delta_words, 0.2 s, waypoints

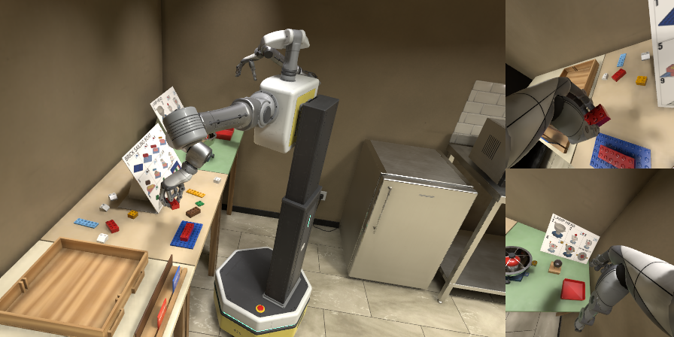R 13 480 2015, 0 100 0, -87 0 49, 104, tips 9 -10 133, 25 112 135, 7 113 135, -11 113 131. L -237 783 1088, 0 100 -1, 83 0 56, 26, tips 15 -28 134, 25 -70 135, 6 -69 135, -11 -47 60. Base. Camera 951, 5 48 88, 99 -11 0

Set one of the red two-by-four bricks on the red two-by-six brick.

R right 0 tipaway 0 L right 4 down 4 near 2 cw 3 close 15t500469489i498515495m500516493r500500500 B500500500
